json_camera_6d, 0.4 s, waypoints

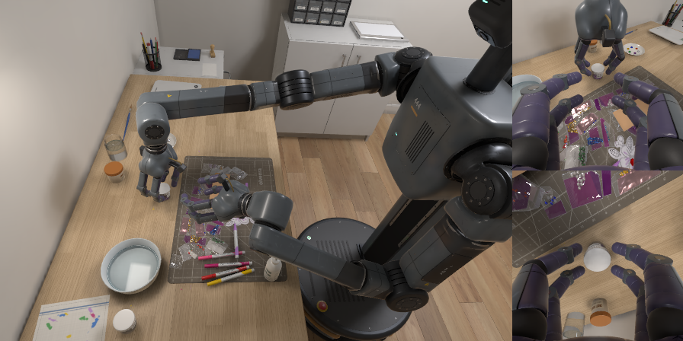R -304 55 967, -14 67 73, -39 64 -66, 48, tips 22 -34 176, 22 33 176, -22 34 176, -22 -33 176. L -168 71 861, -79 -8 61, 53 -59 61, 52, tips 22 35 176, 22 -36 176, -22 -35 176, -22 36 176. Camera 834, 10 -66 -74
{"right": {"position": [-0.304, 0.055, 0.967], "rotation": [0.910, 0.378, -0.171, -0.390, 0.639, -0.663], "gripper": 0.048, "thumb": [0.022, -0.034, 0.176], "index": [0.022, 0.033, 0.176], "middle": [-0.022, 0.034, 0.176], "ring": [-0.022, -0.033, 0.176]}, "left": {"position": [-0.168, 0.071, 0.861], "rotation": [-0.313, -0.800, -0.511, 0.530, -0.594, 0.605], "gripper": 0.052, "thumb": [0.022, 0.035, 0.176], "index": [0.022, -0.036, 0.176], "middle": [-0.022, -0.035, 0.176], "ring": [-0.022, 0.036, 0.176]}}

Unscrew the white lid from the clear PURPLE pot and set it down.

{"right": {"position": [-0.305, 0.055, 0.967], "rotation": [0.911, 0.371, -0.181, -0.393, 0.644, -0.657], "gripper": 0.037, "thumb": [0.022, -0.028, 0.176], "index": [0.022, 0.028, 0.176], "middle": [-0.022, 0.029, 0.176], "ring": [-0.022, -0.028, 0.176]}, "left": {"position": [-0.168, 0.071, 0.861], "rotation": [-0.313, -0.800, -0.511, 0.530, -0.594, 0.605], "gripper": 0.052, "thumb": [0.022, 0.036, 0.176], "index": [0.022, -0.036, 0.176], "middle": [-0.022, -0.035, 0.176], "ring": [-0.022, 0.036, 0.176]}}
